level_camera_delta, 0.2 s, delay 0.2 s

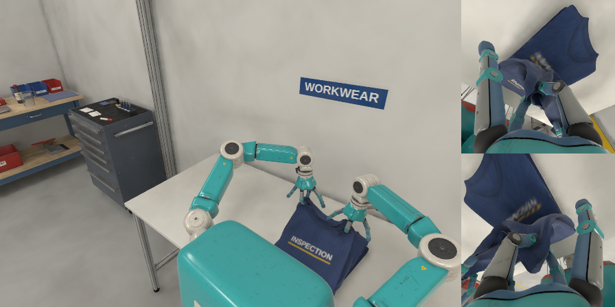R 413 779 803, -9 99 10, -61 2 -79, 2, tips 0 -6 121, 76 0 122, 0 9 123, -76 0 122. L 293 773 966, 9 99 -8, 61 1 79, 2, tips 0 3 121, 83 0 119, 0 -12 121, -75 0 122. Base. Camera 1014, -2 48 88, 100 4 0

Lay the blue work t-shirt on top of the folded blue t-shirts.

R515519514501500500498t500518487i500500500m500469474r500500500 L516521516500500499498t500481485i502500499m500526481r500500500
